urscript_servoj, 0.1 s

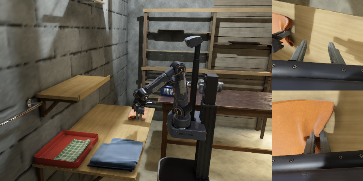R joints -72 74 -63 87 45 64 2, 445 55 23, 0 -6 -100, -3 100 -6, 10. L joints -39 14 -67 111 22 63 -36, 379 276 130, 10 -42 -90, -2 91 -42, 50. Torso joints 417. Base. Camera 172 1816 770, 15 -95 -27, -99 -17 2
servoj([-1.2500, 1.2900, -1.0996, 1.5168, 0.7775, 1.1229, 0.0403]) # right
rq_move(232) # right
servoj([-0.6812, 0.2423, -1.1768, 1.9351, 0.3858, 1.0922, -0.6331]) # left
rq_move(139) # left
set_torso([0.417])
set_base([0.000, 0.000, 0.0000])

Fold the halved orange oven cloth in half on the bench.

servoj([-1.2456, 1.2385, -1.1181, 1.5495, 0.7760, 1.1305, -0.0020]) # right
rq_move(243) # right
servoj([-0.6822, 0.2415, -1.1774, 1.9351, 0.3851, 1.0921, -0.6325]) # left
set_base([0.000, 0.000, 0.0002])
